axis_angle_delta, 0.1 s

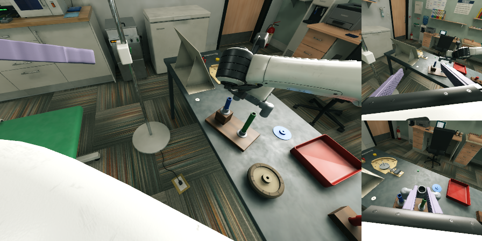R 601 -57 266, 69 -36 -62, -46 -89 1, 28. L 319 357 432, 85 -36 -39, -26 -92 28, 128. Base. Camera 141 31 569, 59 26 -77, 40 -92 0

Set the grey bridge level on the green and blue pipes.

right position: 2.1 2.1 -1.2; rotation: 0.29 -0.65 0.71 0.7; gripper: 0.0
left position: 0.0 0.0 0.0; rotation: -0.29 -0.51 -0.81 0.1
